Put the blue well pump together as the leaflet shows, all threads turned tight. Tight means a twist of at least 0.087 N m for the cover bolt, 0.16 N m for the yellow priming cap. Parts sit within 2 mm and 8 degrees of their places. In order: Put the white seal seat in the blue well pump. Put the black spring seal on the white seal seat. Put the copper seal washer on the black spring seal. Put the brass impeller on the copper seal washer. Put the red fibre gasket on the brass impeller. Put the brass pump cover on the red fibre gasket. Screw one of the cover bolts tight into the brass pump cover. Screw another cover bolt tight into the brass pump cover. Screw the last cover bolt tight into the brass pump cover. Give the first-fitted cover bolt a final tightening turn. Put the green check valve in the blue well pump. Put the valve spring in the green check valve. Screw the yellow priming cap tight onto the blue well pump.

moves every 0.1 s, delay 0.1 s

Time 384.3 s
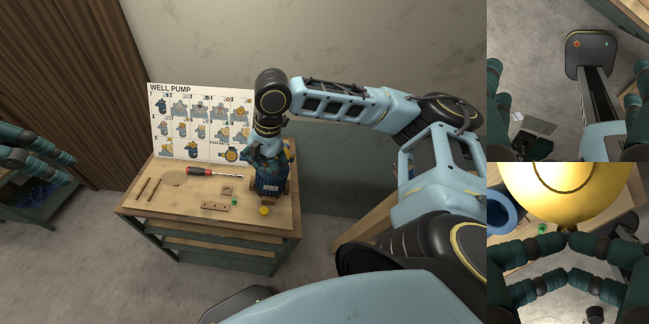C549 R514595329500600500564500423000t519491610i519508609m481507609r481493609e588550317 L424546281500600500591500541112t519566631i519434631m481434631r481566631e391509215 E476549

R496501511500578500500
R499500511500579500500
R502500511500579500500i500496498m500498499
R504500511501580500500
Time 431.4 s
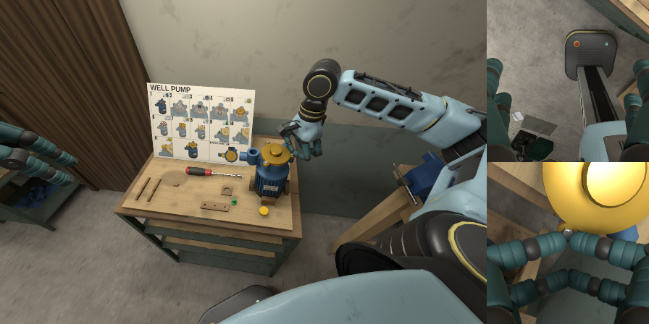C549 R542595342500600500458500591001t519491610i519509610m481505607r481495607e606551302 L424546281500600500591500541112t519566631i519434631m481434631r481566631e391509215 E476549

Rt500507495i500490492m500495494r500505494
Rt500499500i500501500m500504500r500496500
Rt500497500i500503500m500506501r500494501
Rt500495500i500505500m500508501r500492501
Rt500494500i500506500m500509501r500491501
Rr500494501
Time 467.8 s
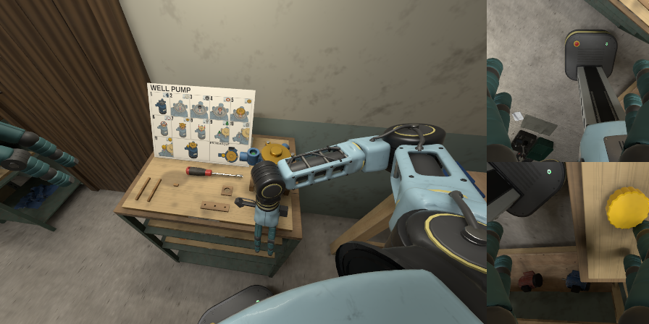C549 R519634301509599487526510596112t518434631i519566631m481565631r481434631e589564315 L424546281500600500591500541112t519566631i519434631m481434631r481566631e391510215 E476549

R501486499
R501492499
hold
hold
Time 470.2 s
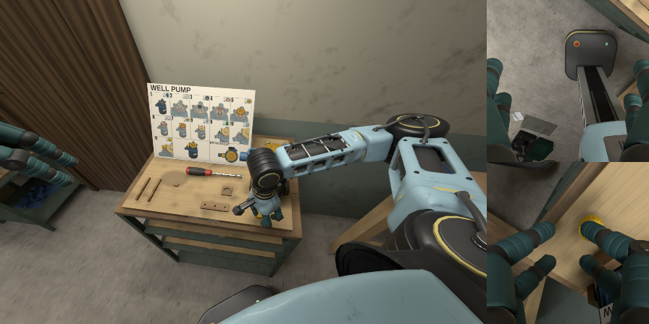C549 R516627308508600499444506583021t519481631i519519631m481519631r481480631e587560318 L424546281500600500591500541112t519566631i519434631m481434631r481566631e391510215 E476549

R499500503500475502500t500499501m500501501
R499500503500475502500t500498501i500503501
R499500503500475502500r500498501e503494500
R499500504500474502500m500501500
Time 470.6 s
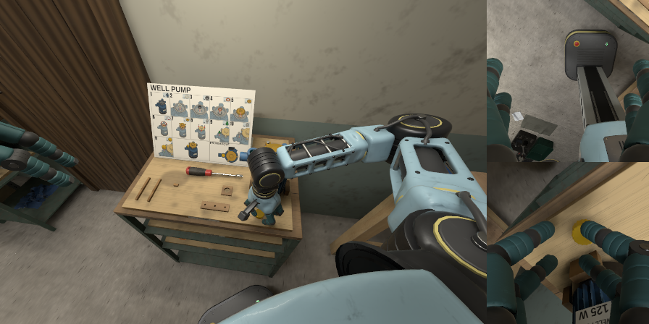C549 R516627310506600501422504562022t519481631i519519631m481519631r481481631e587560317 L424546281500600500591500541112t519566631i519434631m481434631r481566631e391510215 E476549

R499500504499474502500r500499500
R498500504499474502500
R498500504499475502500
R498500504499475502500
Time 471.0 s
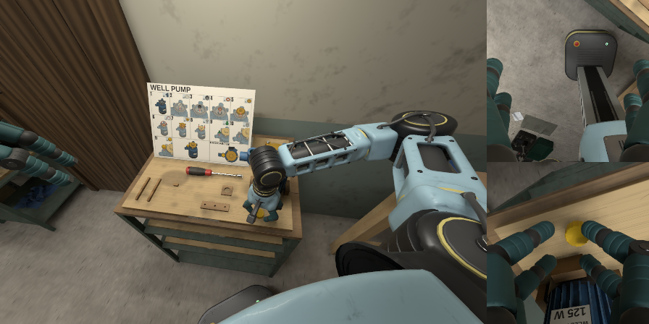C549 R515627311503600501407503538023t519481631i519520631m481519631r481480631e588558317 L424546281500600500591500541112t519566631i519434631m481434631r481566631e391510215 E476549

R499500504499475502500
R498500505499475502500
R498500505499477502500
R498501505499481501500
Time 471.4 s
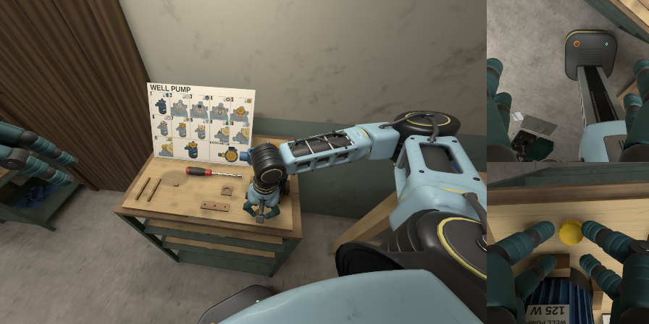C549 R514627313501600501401501512023t519481631i519520631m481520631r481480631e589558317 L424546281500600500591500541112t519566631i519434631m481434631r481566631e391510215 E476549

R498502504499486501500
R499501503
hold
R500500500
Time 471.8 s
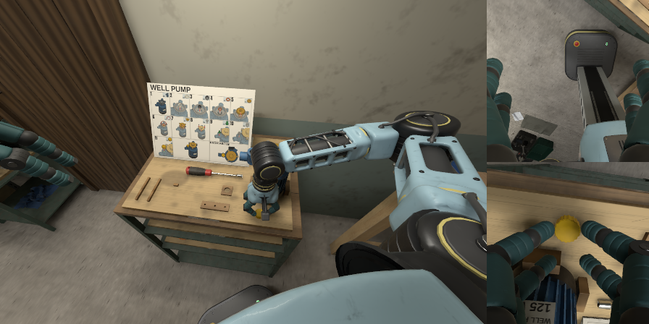C549 R514627314500600500400500499023t519481631i519520631m481520631r481480631e589558316 L424546281500600500591500541112t519566631i519434631m481434631r481566631e391510215 E476549

hold
hold
R500510500
R501520500
R501527500
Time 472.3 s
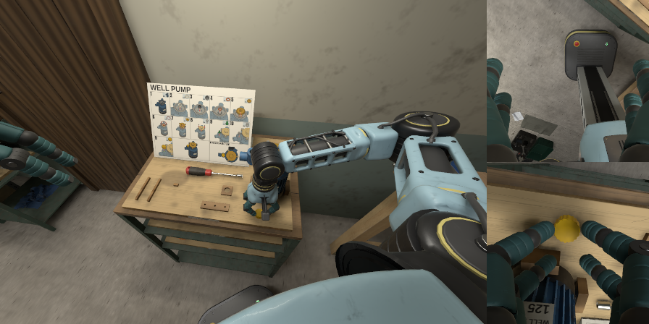C549 R514630315500600500400500499023t519481631i519520631m481520631r481480631e588559317 L424546281500600500591500541112t519566631i519434631m481434631r481566631e391510215 E476549

R501526500
R501519499
hold
hold
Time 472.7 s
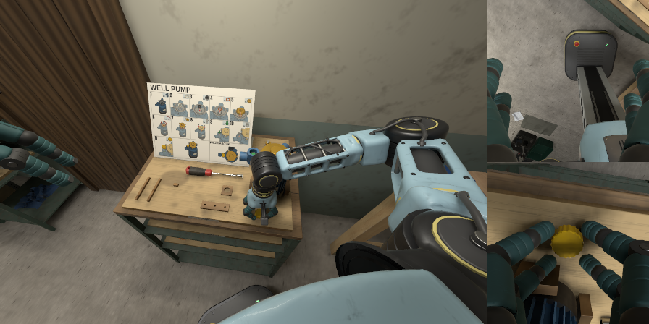C549 R514637315500600500400500499023t519481631i519520631m481520631r481480631e588562317 L424546281500600500591500541112t519566631i519434631m481434631r481566631e391510215 E476549

hold
hold
Rt500505500i500495500m500495500r500505500
hold
Rt500505500i500495500m500495500
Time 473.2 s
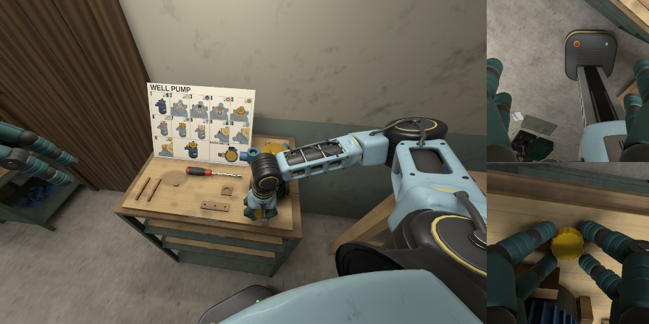C549 R514637315500600500400500499016t519484631i519517631m481516631r481484631e588562317 L424546281500600500591500541112t519566631i519434631m481434631r481566631e391510215 E476549

Rt500505500i500495500m500495500r500505500
Rt500505500i500495500m500495500r500505500
Rt500505500i500495500m500494500r500505500
Rt500499500i500495500m500500499r500505500
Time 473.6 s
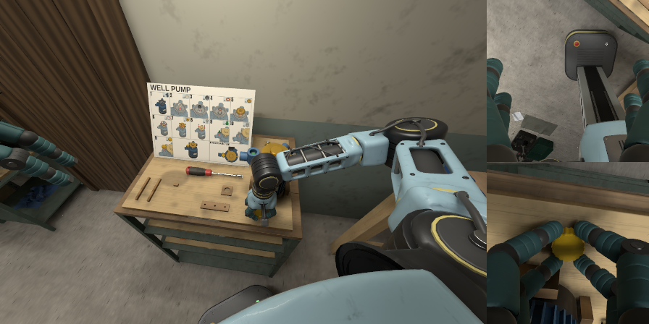C549 R514637315500600500400500499008t519489632i519513632m481513632r481487631e588562317 L424546281500600500591500541112t519566631i519434631m481434631r481566631e391510215 E476549

Ri500496499r500503499
Rt500506498i500493497m500492497r500506497
Rt500511496i500488495m500485495r500512495
Rt500513494i500484492m500481492r500516492
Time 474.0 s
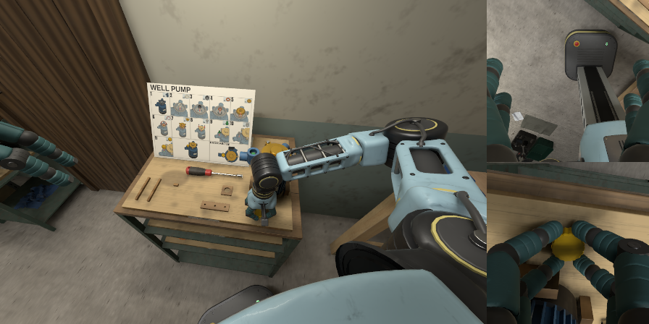C549 R514637315500600500400500499003t519491631i519510631m481511631r481489631e588562317 L424546281500600500591500541112t519566631i519434631m481434631r481566631e391510215 E476549

Rt500510495r500517492
hold
Rr500516493
hold
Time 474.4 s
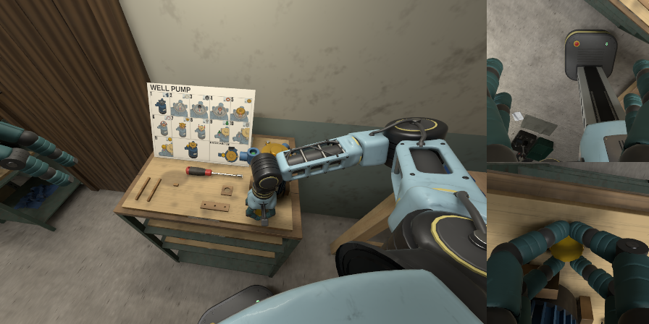C549 R514637315500600500400500499000t520495629i519507629m481509631r481489631e588562317 L424546281500600500591500541112t519566631i519434631m481434631r481566631e391510215 E476549

hold
R499487499
R497473498500498500500
R492457496500486500500e498483504
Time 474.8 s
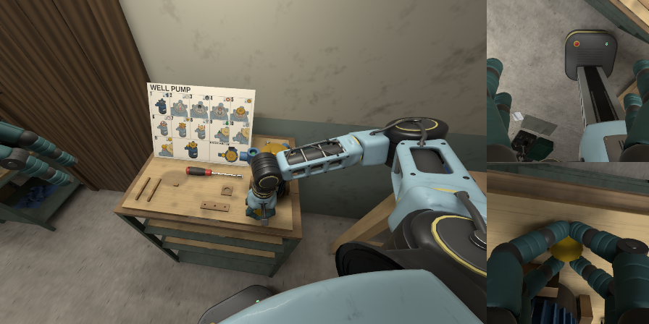C549 R514634314500600500400500499000t520495629i519507629m481509631r481489631e588561317 L424546281500600500591500541112t519566631i519434631m481434631r481566631e391510215 E476549

R487449494500473500500e492480507
R483447493500461500500e486477510
R482450494500454500500
R482454496500450500500
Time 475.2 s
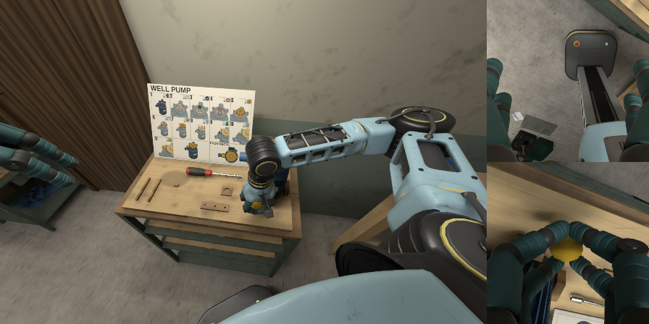C549 R509619313500600500406500466000t520495628i519507629m481509631r481489631e585555319 L424546281500600500591500541112t519566631i519434631m481434631r481566631e391510215 E476549

R484457499500449500500
R486459503500449499500
R488460506500449500500
R491462510500448500500
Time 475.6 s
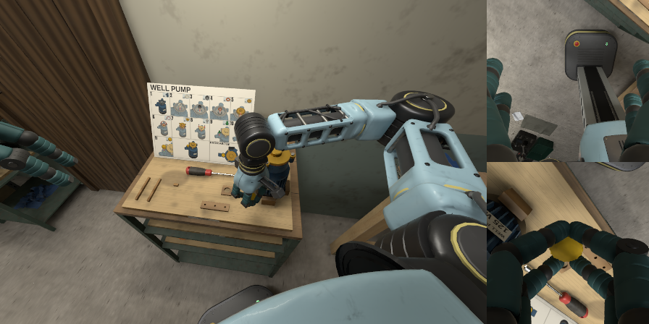C549 R504605314500600500438500422000t520495628i519507629m481509631r481489631e580550321 L424546281500600500591500541112t519566631i519434631m481434631r481566631e391510215 E476549

R494463513500448500500e493486502
R497465518500448500500e494488501
R499467522500449500500e497487500
R502470526500449500500
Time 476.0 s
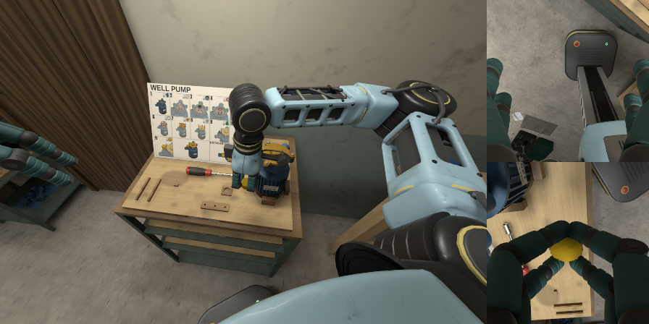C549 R503596318500600500482500402000t520495628i519507629m481509631r481488631e579547322 L424546281500600500591500541112t519566631i519434631m481434631r481566631e391510215 E476549

R504472529500448500500
R507475533500448500500
R509477537500448500500
R511482541501450500500
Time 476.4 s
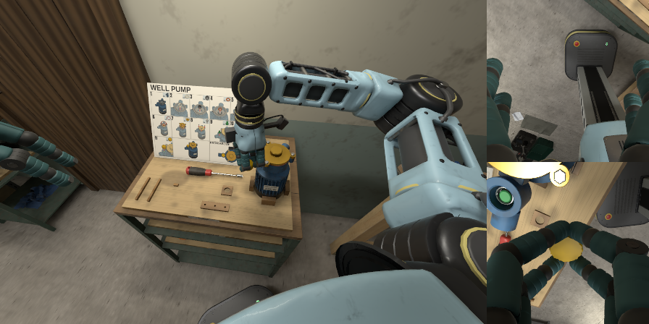C549 R504586329500600499543499410000t520495628i519507629m481509631r481488631e579544321 L424546281500600500591500541112t519566631i519434631m481434631r481566631e391510215 E476549

R512486543501454500500
R511493538501464500500
R509498531501475500500
R506502519501486500500
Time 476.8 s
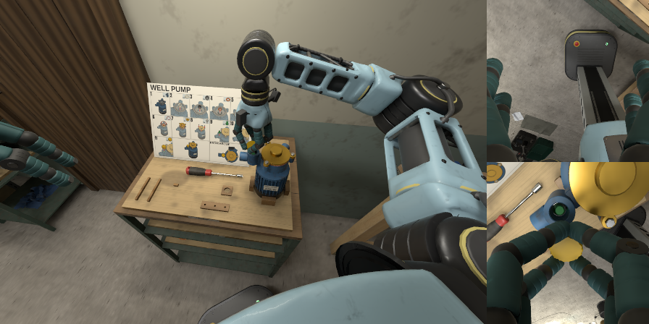C549 R507583342500600499577500436000t520495628i519507629m481509631r481488631e579545321 L424546281500600500591500541112t519566631i519434631m481434631r481566631e391510214 E476549

R504501509501493500500
hold
hold
hold
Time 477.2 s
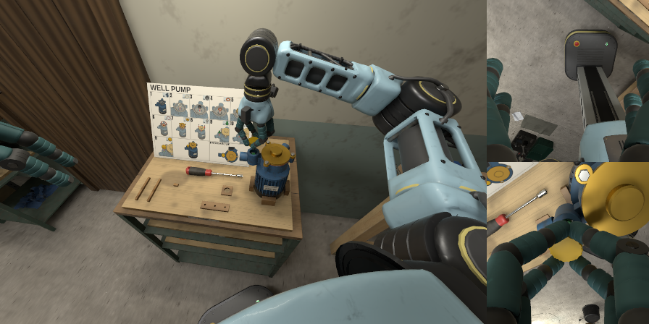C549 R508583344500600500580500441000t520495628i519507629m481509630r481488631e580545321 L424546281500600500591500541112t519566631i519434631m481434631r481566631e391510214 E476549

R500500499
R500501499
R500505499e499497500
R500509499e500500500
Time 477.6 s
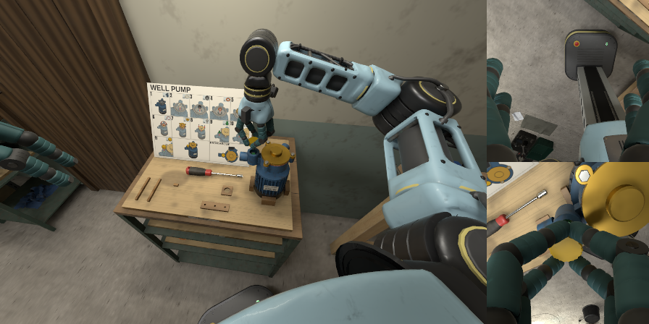C549 R508584344500600500580500441000t520495628i519507629m481509630r481488631e580545321 L424546281500600500591500541112t519566631i519434631m481434631r481566631e391510214 E476549

R501512499
R501512499
hold
hold
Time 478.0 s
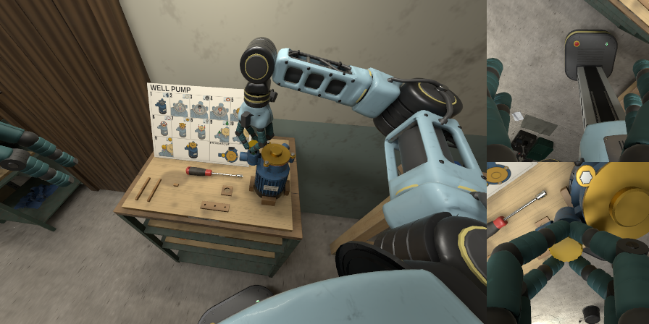C549 R508588344500600500580500441000t520495628i519507629m481509630r481488631e580546321 L424546281500600500591500541112t519566631i519434631m481434631r481566631e391510214 E476549

hold
R500500498
hold
R500500499
hold
R500502499
R500504499
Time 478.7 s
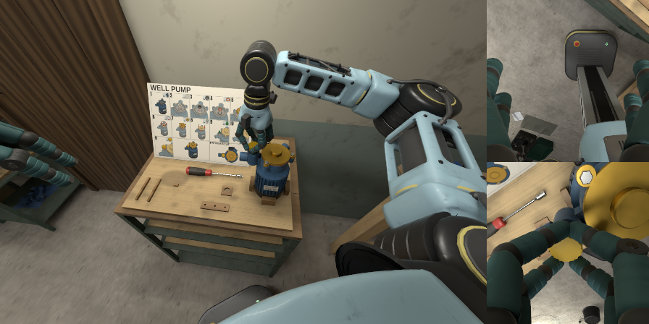C549 R508588344500600500580500441000t520495628i519507629m481509630r481488631e580546321 L424546281500600500591500541112t519566631i519434631m481434631r481566631e391510214 E476549

R501505499
R501506499
R501506499
R500506499
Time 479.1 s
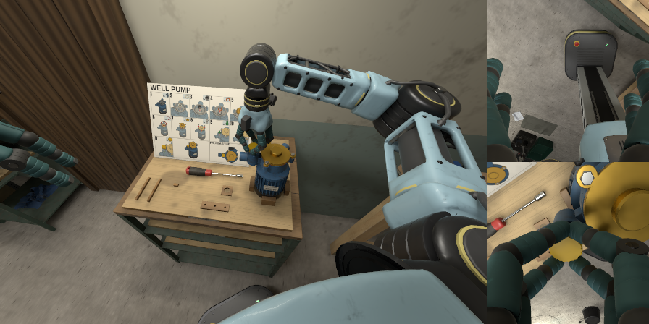C549 R508590344500600500580500441000t520495628i519507629m481509630r481488631e581547321 L424546281500600500591500541112t519566631i519434631m481434631r481566631e391510214 E476549

R500499499
hold
hold
hold
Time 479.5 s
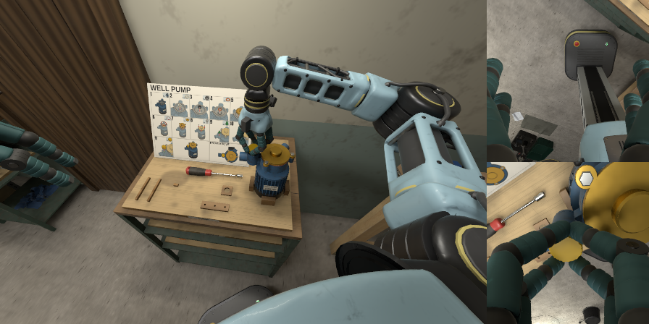C549 R508590344500600500580500441000t520496628i519507630m481508630r481489631e580547321 L424546281500600500591500541112t519566631i519434631m481434631r481566631e391510215 E476549

R500499499
hold
hold
R499500499500515500500t498507498i500485493m500483492r500519491
R499500499500537500500t498507497i500485492m500483491r500519490
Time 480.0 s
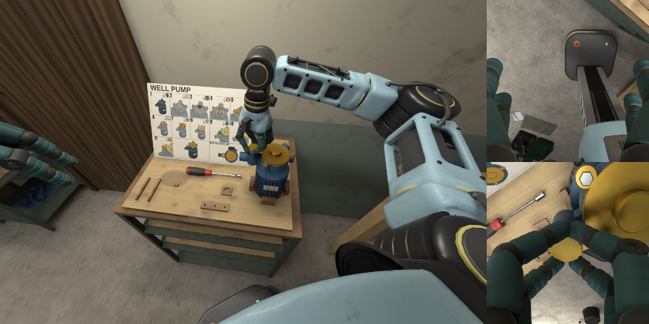C549 R508590344500600500579500438000t520496628i519507630m481508630r481489631e580547321 L424546281500600500591500541112t519566631i519434631m481434631r481566631e391510215 E476549

R499500499500558500500
R499500499500570500500e500498500
R499500499500576500500
R500500500500578500500
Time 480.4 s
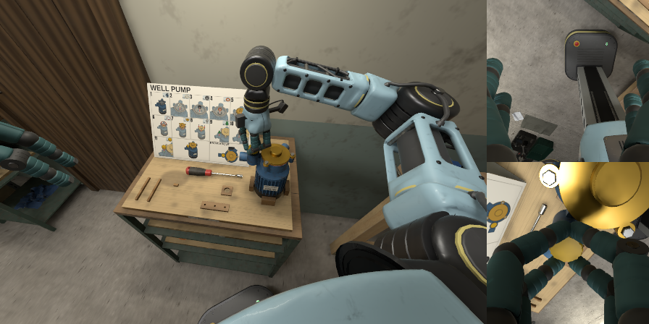C549 R508590344500600500524500403000t520496628i519508630m481508630r481489631e580547321 L424546281500600500591500541112t519566631i519434631m481434631r481566631e391510215 E476549

R500500500500578500500
R500500500500578500500e499496500
R500500500500578500500
R500500500500578500500
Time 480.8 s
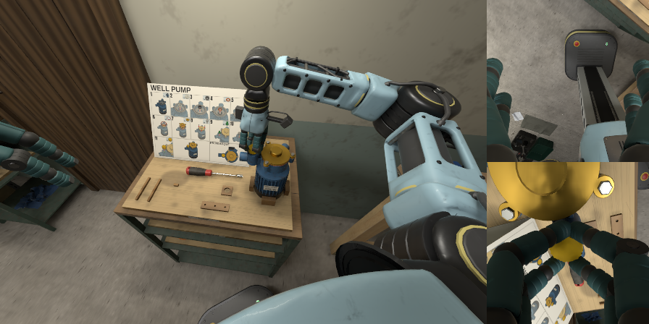C549 R508590344500600500444500417000t520496628i519508630m481508630r481489631e580546321 L424546281500600500591500541112t519566631i519434631m481434631r481566631e391510215 E476549

R500500500500578500500
R501500500500578500500
R501500500500579500500e499497500
R501500499500579500500
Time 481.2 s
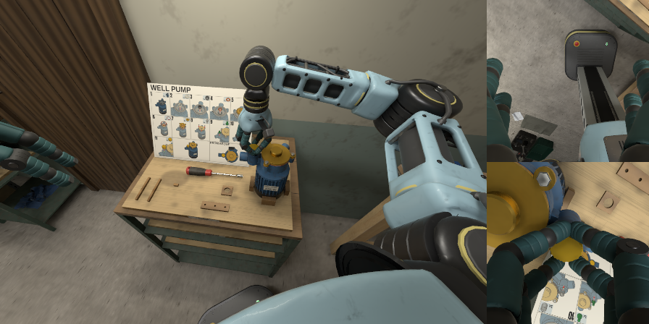C549 R508590344500600500401500487000t520496628i519508630m481508630r481489631e580546321 L424546281500600500591500541112t519566631i519434631m481434631r481566631e391510215 E476549

R501500499500579500500
R501500499500578500500
R501500499500578500500e499496500
R501500499500578500500
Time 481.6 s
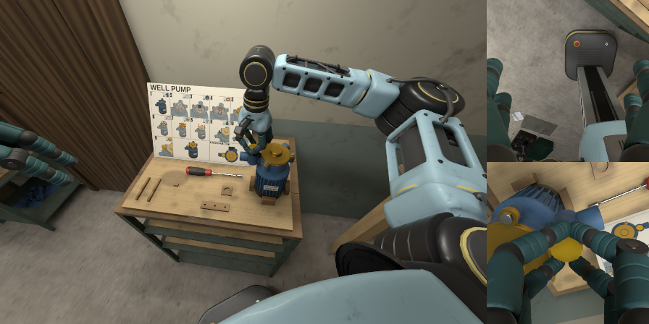C549 R508590344500600500424500565000t520496629i519508630m481508630r481490631e580545321 L424546281500600500591500541112t519566631i519434631m481434631r481566631e391510214 E476549

R501499499500578500500
R501499498500578501500
R501499498501578501500e502498499
R501499498501578500500
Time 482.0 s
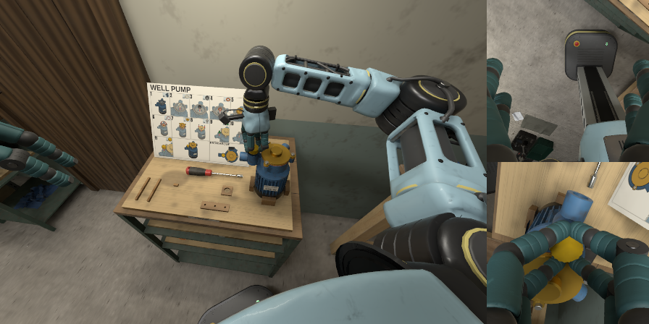C549 R508590344500600500488500599000t520496629i519508630m481508630r481490630e580544321 L424546281500600500591500541112t519566631i519434631m481434631r481566631e391510214 E476549

R501499498501578500500
R501499498500579500500e501495499
R500499498501579501500
R500499498501578501500
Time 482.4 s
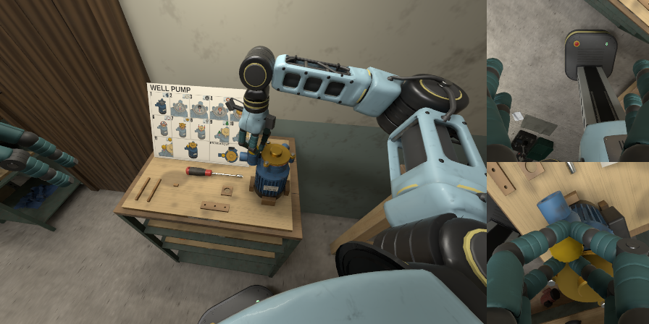C549 R508591344501600499566500575000t520496629i519508630m481508630r481490630e580544320 L424546281500600500591500541112t519566631i519434631m481434631r481566631e391510214 E476549

R500499498501564501500
R500499498501541500500
hold
hold
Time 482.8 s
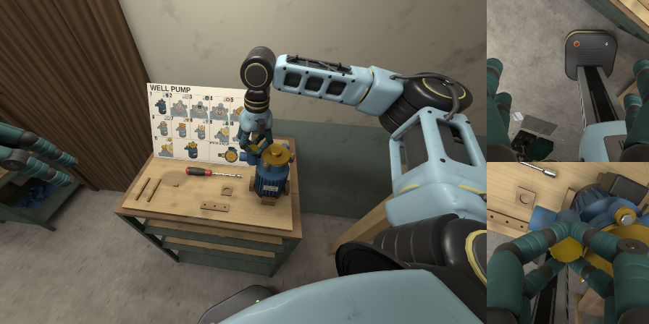C549 R509591344500600499598500519000t520496629i519508630m481508630r481490630e581543320 L424546281500600500591500541112t519566631i519434631m481434631r481566631e391510214 E476549

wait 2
Rt499507497
R499499499501499500500t499504498i500487494m500486493r500515493
R499499499501498500500t499496500i500498498m500496497r500505497
Rt499487502i500508500m500508500r500494500
